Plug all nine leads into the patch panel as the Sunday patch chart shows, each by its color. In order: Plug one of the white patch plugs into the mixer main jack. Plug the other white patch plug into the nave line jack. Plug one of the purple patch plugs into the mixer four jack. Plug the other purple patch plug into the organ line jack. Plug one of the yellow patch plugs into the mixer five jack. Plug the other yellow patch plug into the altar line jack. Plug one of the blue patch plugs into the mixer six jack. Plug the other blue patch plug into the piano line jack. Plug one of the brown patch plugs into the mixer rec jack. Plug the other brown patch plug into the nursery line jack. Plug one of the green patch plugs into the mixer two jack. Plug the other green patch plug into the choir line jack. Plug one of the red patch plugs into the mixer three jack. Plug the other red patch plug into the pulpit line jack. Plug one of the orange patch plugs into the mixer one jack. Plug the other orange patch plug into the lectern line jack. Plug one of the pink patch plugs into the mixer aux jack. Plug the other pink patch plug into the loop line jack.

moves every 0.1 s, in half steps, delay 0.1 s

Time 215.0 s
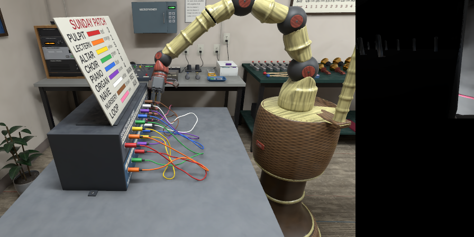C525 R469611489483585450501551586012e567493518

hold
hold
hold
hold
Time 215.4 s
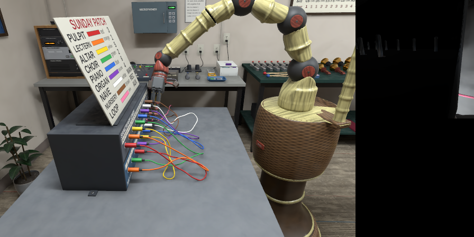C525 R469611489483585450501551586012e567493518

hold
hold
hold
hold
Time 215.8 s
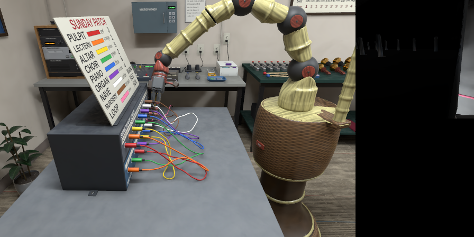C525 R469611489483585450501551586012e567493518

hold
hold
hold
hold
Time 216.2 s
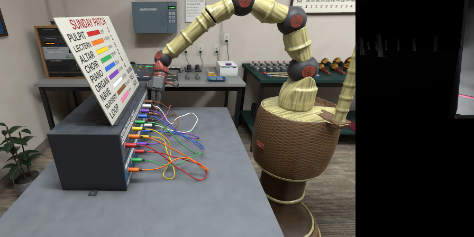C525 R469611489483585450501551586012e567493518

hold
hold
hold
hold
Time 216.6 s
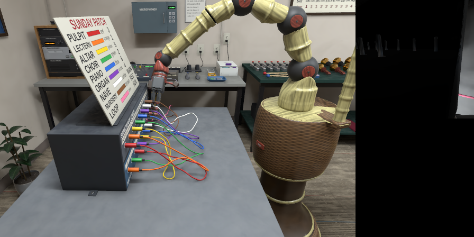C525 R469611489483585450501551586012e567493518

hold
hold
hold
hold
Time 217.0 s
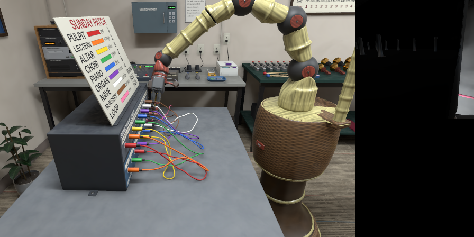C525 R469611489483585450501551586012e567493518

hold
hold
hold
hold
